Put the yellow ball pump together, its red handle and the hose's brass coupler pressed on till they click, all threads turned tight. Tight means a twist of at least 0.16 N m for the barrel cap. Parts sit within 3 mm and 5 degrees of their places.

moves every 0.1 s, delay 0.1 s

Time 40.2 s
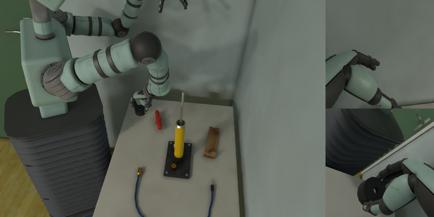C543 R476713478500600502414499551041t512511605i518565605m504564605e487610430 L510624525515559420402518494081t513510603i518411604m503410605e449668569

R513445490498463500500e492490484
R513445490499463500500e495495485
R513445490499464500500e497498489
R513445490499464500500e496495496
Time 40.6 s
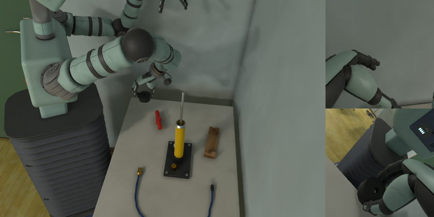C543 R482689473499600501400500498041t512511605i518565605m504564605e482604423 L511623525515559420402518494081t513510603i518411604m503410605e449668569

R514448489499464500500
R515451489499463500500
R518457487499463500500
R522464483499464499500e488485508
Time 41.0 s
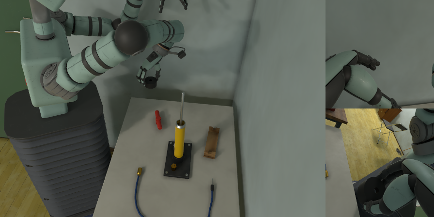C543 R489668468499600501416500445041t512511605i518565605m504564605e477598423 L511624525515559420402518494081t513510603i518411604m503410605e449668569

R527473479499464499500e489487505
R531481475499464500500e490488503
R534489472499464500500e495495495
R535496472499466499500e500504487
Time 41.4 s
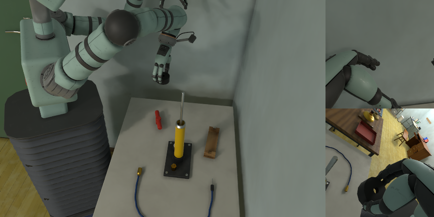C543 R502657458499600501457500410041t512511605i518565605m504564605e472591424 L511623525515559420402518494081t513510603i518411604m503410605e449668569

R532500475499472499500e502507485
R526501480499478499500t503520496m500493498e502506488
R517500486499484499500e502505491
R510500491499490499500e502505493
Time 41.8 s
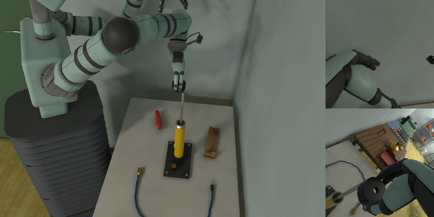C543 R515658448499600500494500400041t513511605i518565605m503564605e471593417 L511624524515559421402517494081t513510603i518411604m503410605e449668569

R506499495500494499500e503505495
R504499498500496499500e503505497
R501499499e503503499
hold
